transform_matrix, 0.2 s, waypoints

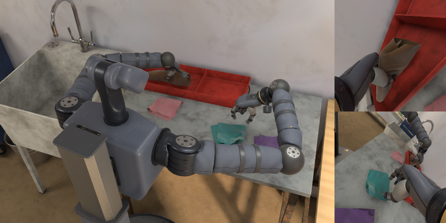R 487 -279 116, -1 10 -99, -10 99 10, 26, tips 15 18 125, 15 75 126, 7 43 74, -10 40 66, -21 39 59. L 685 176 48, -1 41 -91, -99 9 6, 12, tips 19 -34 124, 20 -60 125, 4 -63 125, -12 -59 122, -27 -68 109. Base. Camera -539 -555 1141, 62 38 -68, 48 -88 -6
right matrix: -0.995 -0.095 -0.009 0.487 -0.095 0.990 0.103 -0.279 -0.001 0.104 -0.995 0.116; gripper: 0.026; thumb: 0.015 0.018 0.125; index: 0.015 0.075 0.126; middle: 0.007 0.043 0.074; ring: -0.010 0.040 0.066; little: -0.021 0.039 0.059
left matrix: -0.105 -0.994 -0.015 0.685 -0.908 0.090 0.410 0.176 -0.407 0.056 -0.912 0.048; gripper: 0.012; thumb: 0.019 -0.034 0.124; index: 0.020 -0.060 0.125; middle: 0.004 -0.063 0.125; ring: -0.012 -0.059 0.122; little: -0.027 -0.068 0.109
base: 0.000 0.000 0.000

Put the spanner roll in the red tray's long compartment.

right matrix: -0.996 -0.094 -0.006 0.486 -0.094 0.990 0.104 -0.279 -0.003 0.105 -0.995 0.117; thumb: 0.015 0.019 0.125; middle: 0.007 0.043 0.073
left matrix: -0.105 -0.994 -0.014 0.685 -0.907 0.090 0.412 0.175 -0.408 0.056 -0.911 0.051; gripper: 0.000; thumb: 0.018 -0.053 0.116; index: 0.020 -0.049 0.121; middle: 0.005 -0.058 0.123; ring: -0.012 -0.054 0.121
